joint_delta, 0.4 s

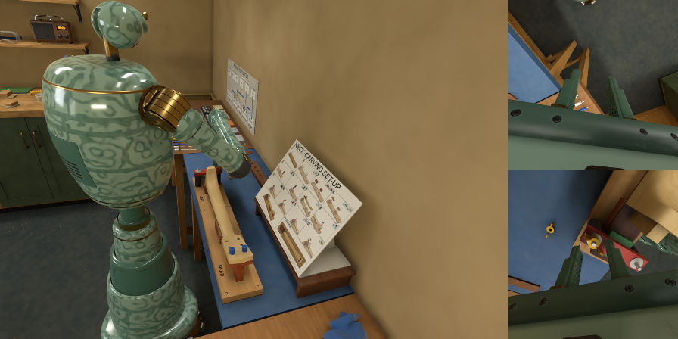R joints 40 26 -55 109 99 -137 16, 378 -122 1010, 0 0 -100, -99 -13 0, 34. L joints 84 76 -100 134 104 -94 101, 299 307 1077, 0 0 -100, -21 98 0, 37. Torso joints 488. Base. Camera -469 -875 1656, 72 47 -51, 58 -81 8

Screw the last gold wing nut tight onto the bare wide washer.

R544461518395489515622500 L501500500500502499500500 B500500500
